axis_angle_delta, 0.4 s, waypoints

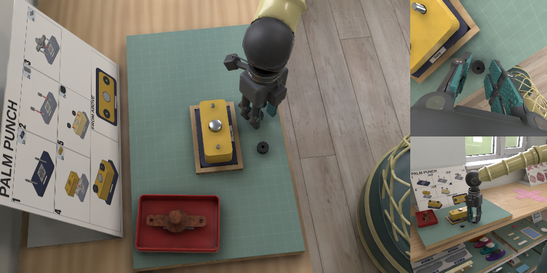R 695 -7 60, 0 0 -100, -77 -64 0, 34. Camera 791 510 964, 2 -45 -89, -100 1 -3

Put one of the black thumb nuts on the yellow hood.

position: 0.0 0.0 -0.9; rotation: 0.69 -0.54 -0.47 0.1; gripper: 1.6
